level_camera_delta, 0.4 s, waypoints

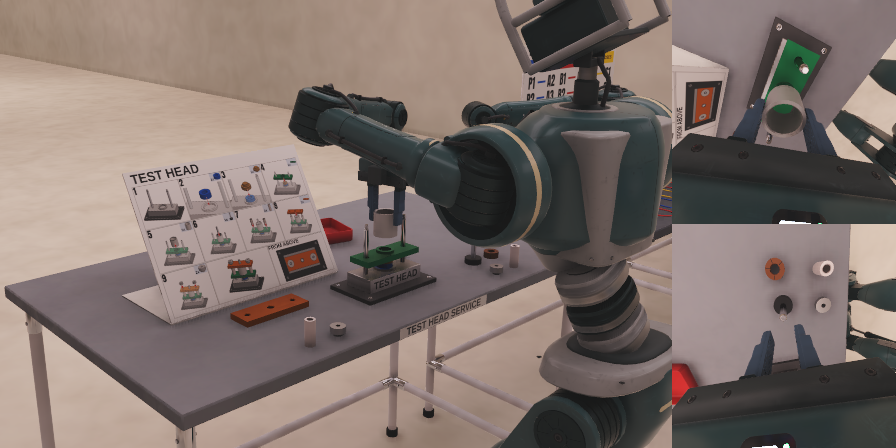R 309 500 1721, 0 100 -1, 67 -1 -74, 28. L 104 476 1583, 0 100 0, 80 0 -61, 49. Base. Camera 628, 0 30 95, 100 0 0

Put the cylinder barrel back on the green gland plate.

R507521505500500500500 L500523500500499500491 B500500500
